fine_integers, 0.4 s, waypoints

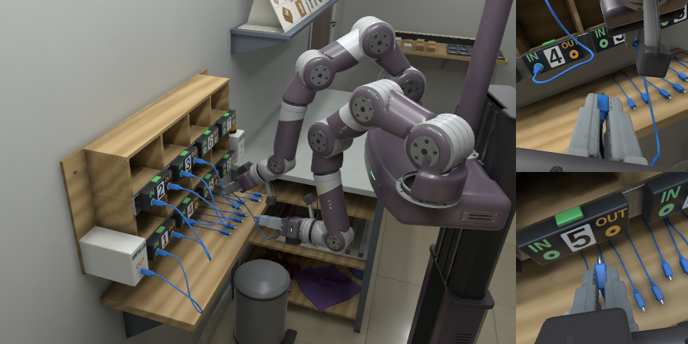R 524 -193 154, 70 -33 -64, -45 -89 -3, 12. L 406 -51 140, 88 -44 -15, -46 -77 -45, 12. Base. Camera 374 1042 902, 5 -87 -48, -100 -7 3
52408,-19309,15364,26167,-6422,12419,1164,40553,-5148,13981,-21193,10724,-20472,1179,0,0,0

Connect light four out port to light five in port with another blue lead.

52579,-18896,15564,29684,-7421,12713,0,47885,-9646,14981,-19825,8809,-18731,0,-22,-62,-4
